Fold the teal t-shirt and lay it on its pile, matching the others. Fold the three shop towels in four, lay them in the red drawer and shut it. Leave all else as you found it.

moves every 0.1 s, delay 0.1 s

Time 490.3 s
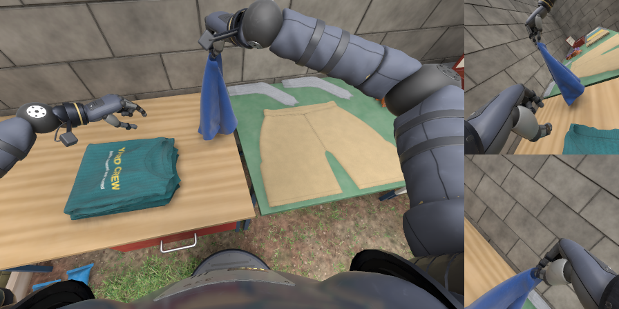C556 R486562381474586543454450573000t515538625i517551625m506545563r490543556l478542551e585551317 L422604355538586533436550442022t515479625i515427626m506456574r490460566l479461559e367575251 E495555

hold
hold
hold
hold
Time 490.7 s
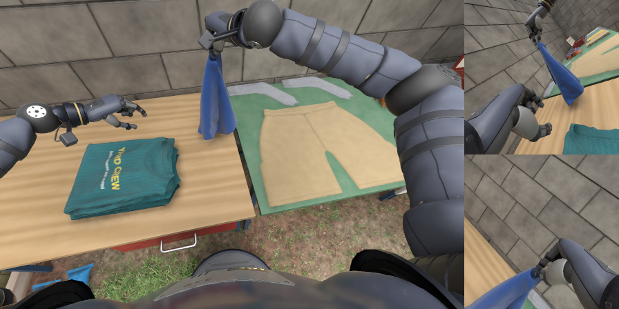C556 R486562381474586543454450573000t515538625i517551625m506545563r490543556l478542551e585551317 L422604355538586533436550442022t515479625i515427626m506456574r490460566l479461559e367575251 E495555

hold
hold
hold
hold
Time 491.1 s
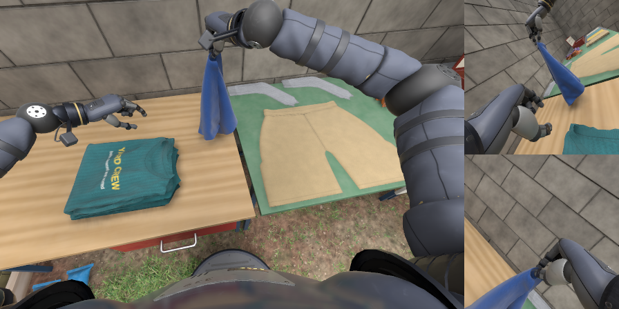C556 R486562381474586543454450573000t515538625i517551625m506545563r490543556l478542551e585551317 L422604355538586533436550442022t515479625i515427626m506456574r490460566l479461559e367575251 E495555

hold
R500497500 L500497500
R500492500e500493500 L500492500e500492501
R500486499e500487500 L500486500e500485501
R500481499e500482500 L500481499e500480501
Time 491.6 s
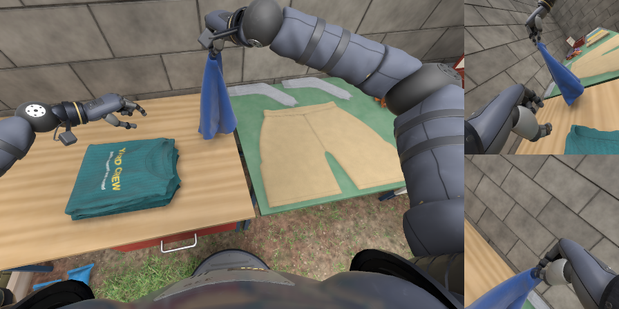C556 R486561381474586543454450573000t515538625i517551625m506545563r490543556l478542551e585551317 L422604355538586533436550442022t515479625i515427626m506456574r490460566l479461559e367576251 E495555

R501477499e500478500 L500477499e500479500
R500473500e499476500 L500474500e500477501
R500475500e499477500 L501475500e500477501
R500477500e500478500 L500477500e500478501
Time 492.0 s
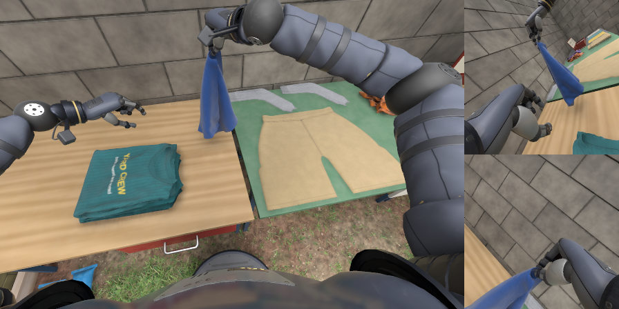C556 R486560381474586543454450573000t515538625i517551625m506545563r490543556l478542551e584551318 L422603355538586534436550442022t515479625i515427626m506456574r490460566l479461559e367576251 E495555

R500480500e500479500 L500480500e500479500
R500479500e500479500 L500479500e500479500
R500478500e500479500 L500478500e500479500
R500480499e500480500 L500480499e500480500
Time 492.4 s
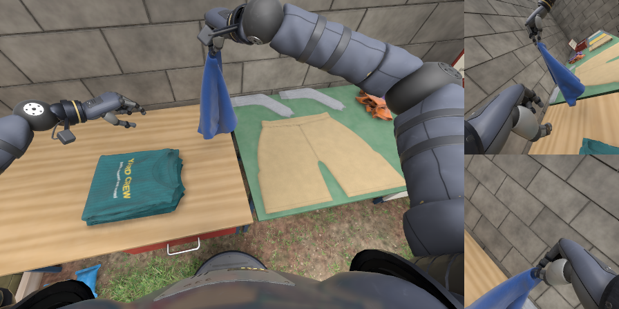C556 R486560381474586543454450573000t515538625i517551625m506545563r490543556l478542551e584551317 L422602355538586533436550442022t515479625i515427626m506456574r490460566l479461559e367576251 E495555

R500481499e500480500 L500481499e500480500
R501480500e500480500 L500480500e500480501
R501480500e500481500 L500480500e500481501
R500481500e500482500 L500481500e500482501
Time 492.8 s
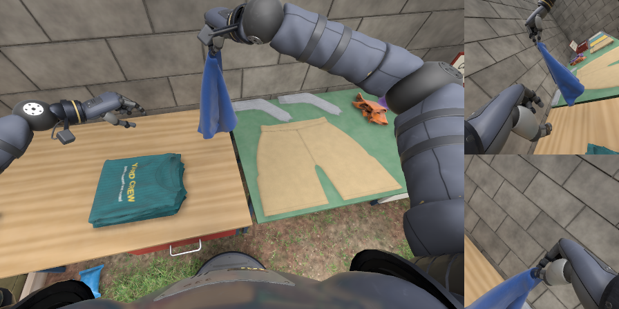C556 R486560381474586543454450573000t515538625i517551625m506545563r490543556l478542551e584551318 L422602355538586533436550442022t515479625i515427626m506456574r490460566l479461559e367575251 E495555

R500482500e500482500 L501482500e500482501
R500484500e500483500 L500483500e501483501
R500482500e500481500 L500481500e501481500
R500481499e500480500 L500481500e500479500
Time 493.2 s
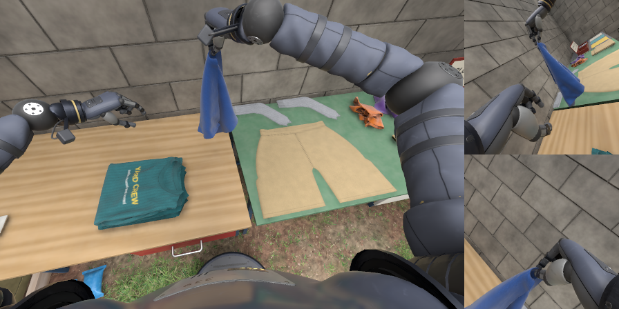C556 R486560381474586543454450573000t515538625i517551625m506545563r490543556l478542551e584551317 L422603355538586533436550442022t515479625i515427626m506456574r490460566l479461559e367576251 E495555

R501484499e501482500 L501485499e500481500
R501490500e501489500 L500491499e501488500
hold
hold
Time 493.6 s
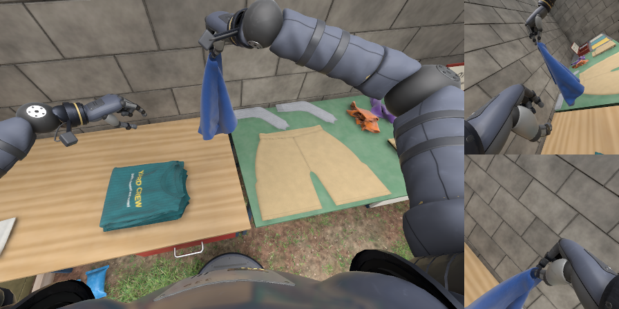C555 R486562381474586543454450573000t515538625i517551625m506545563r490543556l478542551e585551318 L422605355538586533436550442022t515479625i515427626m506456574r490460566l479461559e367576251 E495555

hold
hold
R500499499
hold
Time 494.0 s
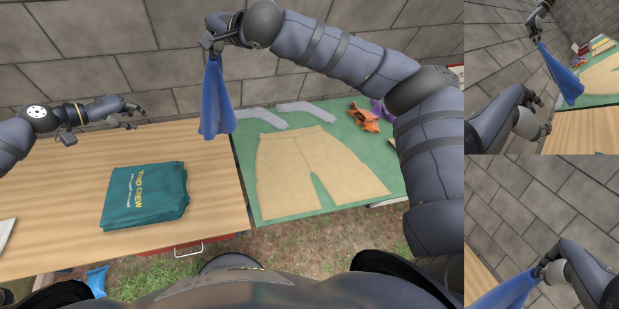C556 R486562381474586543454450573000t515538625i517551625m506545563r490543556l478542551e585551317 L422605355538586533436550442022t515479625i515427626m506456574r490460566l479461559e368576251 E495555

hold
hold
hold
hold
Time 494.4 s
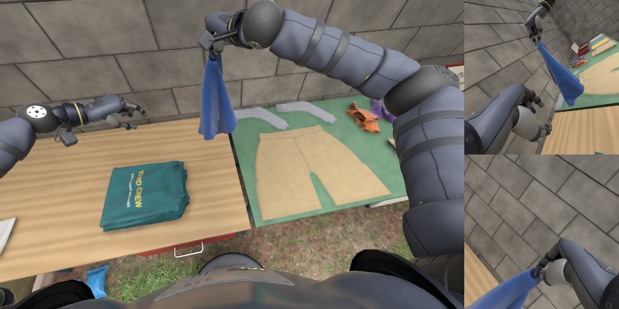C556 R486562381474586543454450573000t515538625i517551625m506545563r490543556l478542551e585551317 L422605355538586533436550442022t515479625i515427626m506456574r490460566l479461559e367575251 E495555

hold
hold
hold
hold
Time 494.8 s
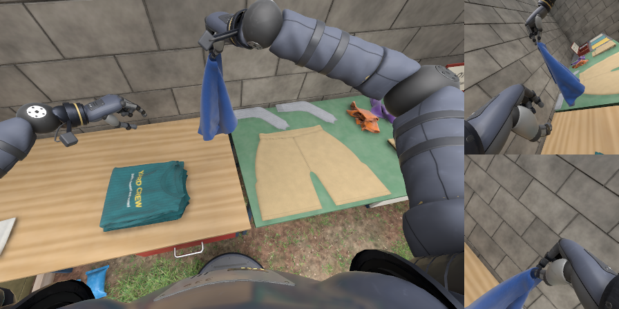C556 R486562381474586543454450573000t515538625i517551625m506545563r490543556l478542551e585551317 L422605355538586533436550442022t515479625i515427626m506456574r490460566l479461559e367575251 E495555

hold
hold
hold
hold
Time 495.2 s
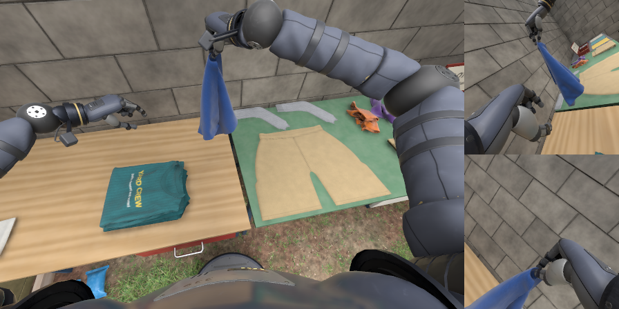C556 R486562381474586543454450573000t515538625i517551625m506545563r490543556l478542551e585551317 L422605355538586533436550442022t515479625i515427626m506456574r490460566l479461559e367575251 E495555

hold
hold
hold
hold
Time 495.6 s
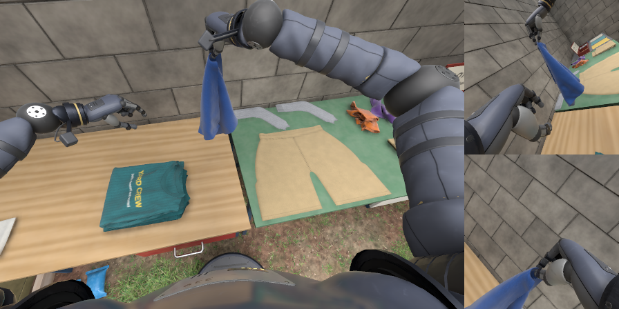C556 R486562381474586543454450573000t515538625i517551625m506545563r490543556l478542551e585551317 L422604355538586533436550442022t515479625i515427626m506456574r490460566l479461559e367575251 E495555

hold
hold
hold
hold
R499498499500499500500 L501500498502500502500
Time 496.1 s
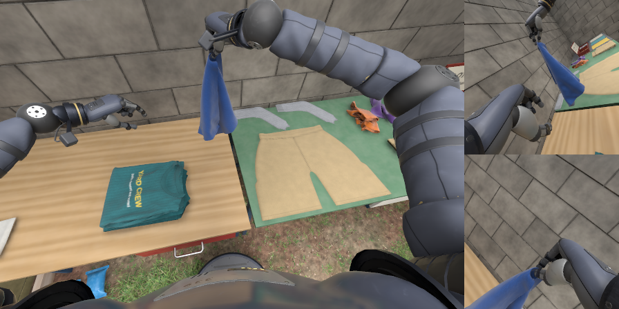C556 R486562381474586543454450573000t515538625i517551625m506545563r490543556l478542551e585551317 L422604355538586533436550442022t515479625i515427626m506456574r490460566l479461559e367575251 E495555

R498496498500498500500 L502501496504499504500
R497494496500497500500 L503502494507498506500
R497493495500495500500 L504503493509498508500
R496492495500494501500 L505504492509498509500
